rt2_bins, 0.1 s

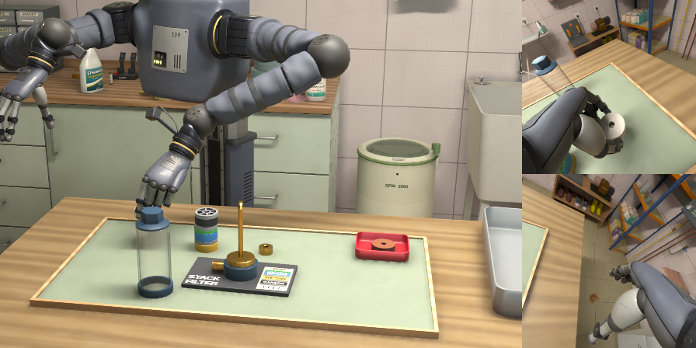R 594 7 241, 0 0 -100, 100 0 0, 96, tips 15 -12 123, 21 106 124, 4 106 125, -13 107 122, -28 104 102. L 510 270 90, 13 -34 -93, -96 -29 -3, 29, tips 15 -15 125, 15 -76 126, 6 -43 73, -10 -40 64, -21 -39 58. Base. Camera 1605 1353 693, -77 -55 -33, -58 81 0

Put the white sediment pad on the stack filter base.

0 128 128 128 128 128 128 0 128 128 128 128 128 128 128 128 128 128 128 128 128 128 128 129 143 138 128 128 135 185 128 128 128 128 128 128 128 128 128 128 128 128 128 128 128 128 128 128
